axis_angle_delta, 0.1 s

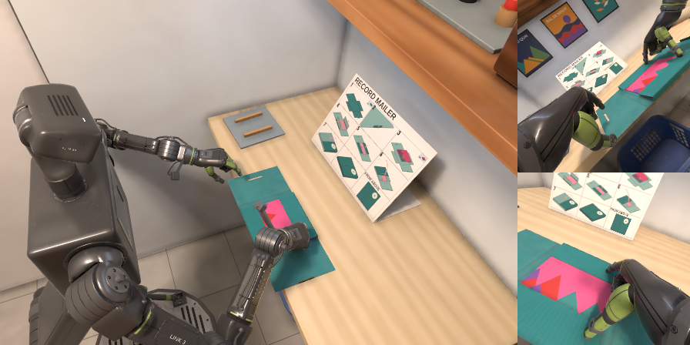R 525 -51 21, -2 37 -93, 100 8 1, 80, tips 15 -20 120, 17 107 123, 6 43 74, -10 40 66, -22 39 60. L 421 220 52, 47 -17 -86, -82 28 -50, 37, tips 15 -11 125, 15 -83 126, 6 -44 75, -10 -40 66, -22 -39 60. Base. Camera 226 -638 1062, 22 63 -75, 94 -34 -1

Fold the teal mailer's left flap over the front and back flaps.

right position: -0.1 0.0 -0.4; rotation: -0.20 0.98 0.06 0.5; gripper: 8.0; thumb: 0.0 0.0 0.0; index: 0.0 0.0 0.0; middle: 0.0 0.0 0.0; ring: 0.0 0.0 0.0; little: 0.0 0.0 0.0
left position: 0.3 0.4 -2.3; rotation: 0.31 0.83 0.46 0.1; gripper: 3.7; thumb: 0.1 0.0 0.0; middle: 0.0 0.0 0.0; ring: 0.0 0.0 0.0; little: 0.0 0.0 0.0
base: 0.0 0.0 0.0
